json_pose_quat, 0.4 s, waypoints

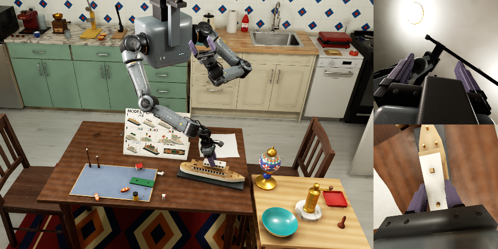R 571 -9 132, 25 23 -94, 66 -75 -1, 39. L 384 -10 795, -12 -45 88, 78 50 37, 94. Base. Camera 1710 -924 1379, -70 44 -56, 53 85 1
{"right": {"position": [0.571, -0.009, 0.132], "rotation": [0.065, -0.921, -0.349, -0.160], "gripper": 0.039}, "left": {"position": [0.384, -0.010, 0.795], "rotation": [0.865, 0.235, 0.047, -0.440], "gripper": 0.094}, "base": [0.000, 0.000, 0.000]}

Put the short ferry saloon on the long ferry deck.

{"right": {"position": [0.572, -0.009, 0.125], "rotation": [0.065, -0.921, -0.349, -0.161], "gripper": 0.000}}
